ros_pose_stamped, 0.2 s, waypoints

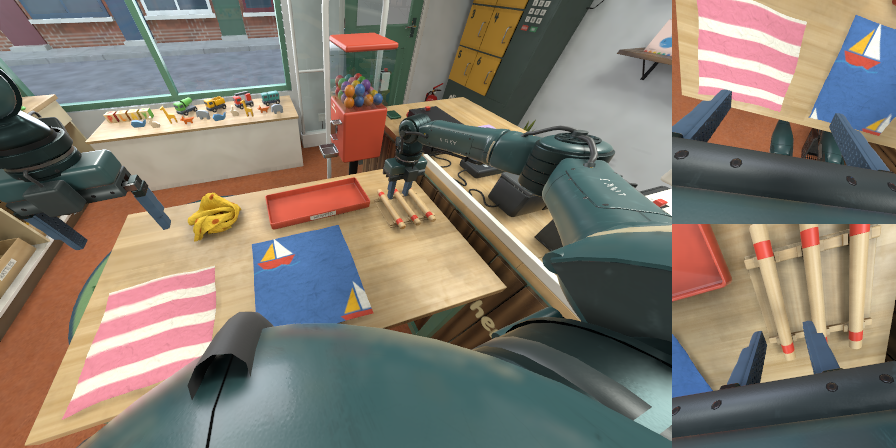R 552 -401 896, 0 0 -100, -5 -100 0, 42. L 439 216 1087, 0 0 -100, 0 -100 0, 110. Base. Head -20 48. Camera 103 -27 1360, 63 -23 -74, -34 -94 0
right_pose: {position: {x: 0.5517, y: -0.4006, z: 0.8956}, orientation: {x: 1.000, y: -0.024, z: 0.000, w: 0.002}}
right_gripper: {position: 0.0420}
left_pose: {position: {x: 0.4391, y: 0.2157, z: 1.0872}, orientation: {x: 1.000, y: 0.001, z: 0.000, w: 0.000}}
left_gripper: {position: 0.1100}
base: {forward: 0.0000, left: 0.0000, turn_left: 0.000}
head: {pan: -0.350, tilt: 0.839}

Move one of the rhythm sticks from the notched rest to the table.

right_pose: {position: {x: 0.5605, y: -0.3943, z: 0.8878}, orientation: {x: 1.000, y: -0.024, z: 0.002, w: 0.003}}
left_pose: {position: {x: 0.4390, y: 0.2158, z: 1.0870}, orientation: {x: 1.000, y: 0.001, z: 0.000, w: 0.000}}
base: {forward: -0.0001, left: 0.0002, turn_left: 0.000}
